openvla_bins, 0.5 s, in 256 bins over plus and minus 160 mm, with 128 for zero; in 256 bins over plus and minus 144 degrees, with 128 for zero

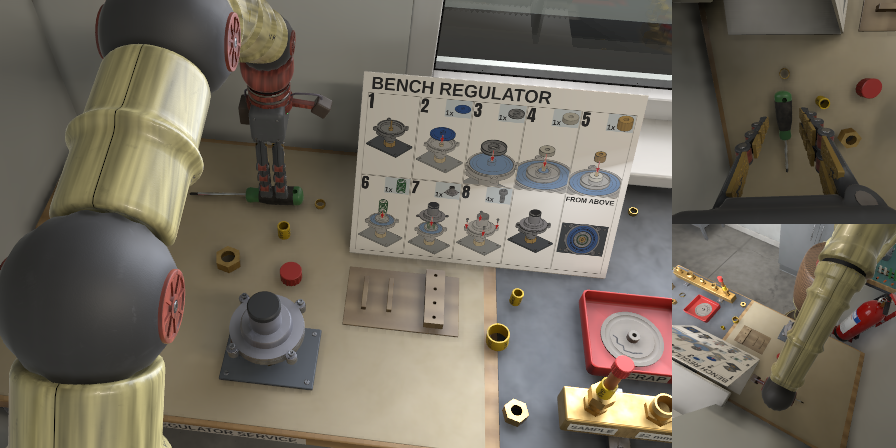R -101 -85 1179, -1 61 79, -8 79 -61, 50. Camera 950, 1 -61 -79

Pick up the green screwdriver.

129 130 131 128 128 128 97
